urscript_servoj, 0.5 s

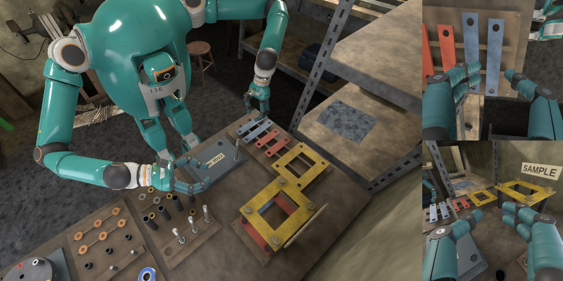R joints 33 47 -21 103 98 -34 46, 548 -116 172, 52 83 -20, 84 -54 -1, 30, tips 0 -24 146, 12 23 147, -12 23 147. L joints 70 76 -67 117 -93 72 -123, 413 239 79, 4 -14 -99, -100 0 -4, 36, tips 0 27 146, 12 -26 147, -12 -26 147. Torso joints 476. Base. Camera 794 -252 705, -49 34 -80, 62 79 -5
servoj([0.5710, 0.8238, -0.3608, 1.7975, 1.7080, -0.5937, 0.8015]) # right
rq_move(195) # right
set_thumb([0.000, -0.024, 0.146]) # right
set_index([0.012, 0.023, 0.147]) # right
set_middle([-0.012, 0.023, 0.147]) # right
servoj([1.2281, 1.3178, -1.1726, 2.0366, -1.6222, 1.2509, -2.1511]) # left
rq_move(183) # left
set_thumb([0.000, 0.027, 0.146]) # left
set_index([0.012, -0.026, 0.147]) # left
set_middle([-0.012, -0.026, 0.147]) # left
set_torso([0.476])
set_base([0.000, 0.000, 0.0000])

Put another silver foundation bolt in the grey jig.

servoj([0.4387, 0.9540, -0.2771, 1.8218, 1.4344, -0.3805, 1.1362]) # right
set_index([0.012, 0.022, 0.147]) # right
set_middle([-0.012, 0.022, 0.147]) # right
set_thumb([0.000, 0.027, 0.145]) # left
